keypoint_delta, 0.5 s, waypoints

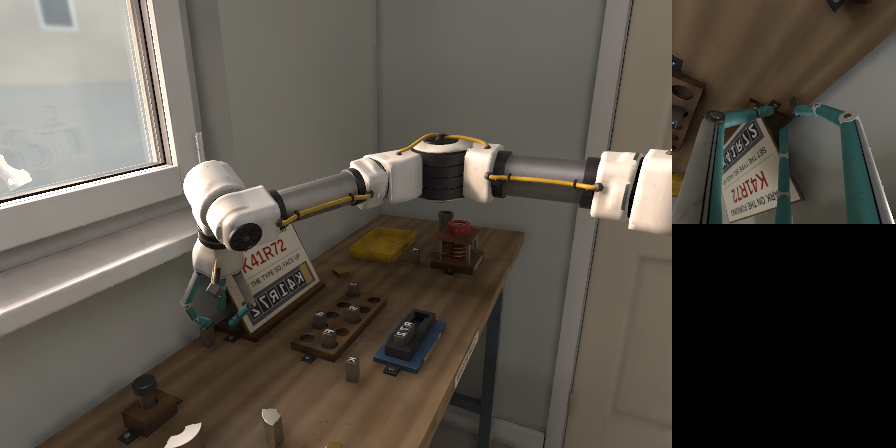R -234 423 740, -19 91 38, -90 -32 31, 37, tips 0 -25 200, 22 12 200, -22 12 200. Base. Camera 499, -1 32 95, 100 4 0

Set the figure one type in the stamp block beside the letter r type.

R476517498495501503495489516t500500500i500500500m500500500 B500500500
